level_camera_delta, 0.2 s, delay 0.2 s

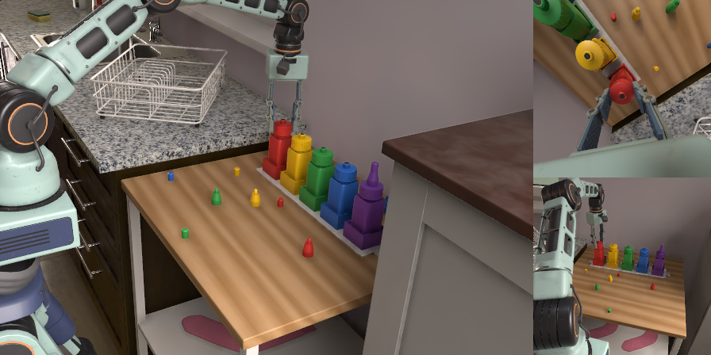R 68 552 1378, 0 100 0, -99 0 -12, 46. Base. Camera 700, 2 46 89, 100 -5 0

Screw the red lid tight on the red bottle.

R500500500500498500512 B500500500
